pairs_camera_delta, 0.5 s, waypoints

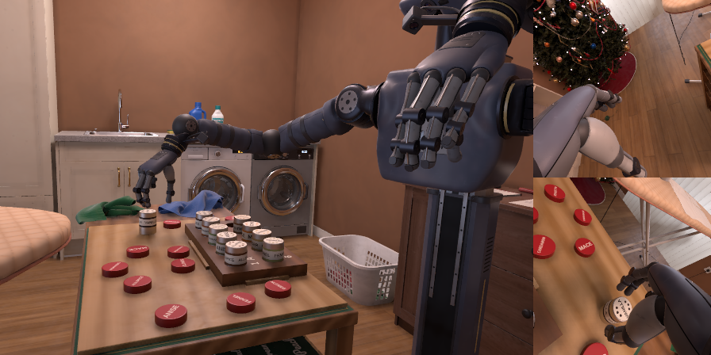R -292 61 1031, -4 99 16, -64 10 -76, 54, tips 15 12 124, 24 81 125, 6 81 125, -10 40 66, -21 39 59. L 180 -26 422, -4 99 16, 76 -7 64, 96, tips 15 12 123, 21 -106 124, 4 -106 125, -13 -107 122, -28 -104 102. Base. Camera 334, 4 -99 -16

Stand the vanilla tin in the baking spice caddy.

R: position x=-27 y=+10 z=+5 rotation rx=-0.4 ry=+1.3 rz=+0.6 grip=+1 thumb thumb_x=+0 thumb_y=+0 thumb_z=+0 index index_x=+0 index_y=+1 index_z=+0 middle middle_x=+0 middle_y=+0 middle_z=+0 ring ring_x=+0 ring_y=+0 ring_z=+0 little little_x=+0 little_y=+0 little_z=+0 | L: position x=+0 y=+0 z=+0 | base forward=+0 left=+0 turn_left=+0.0
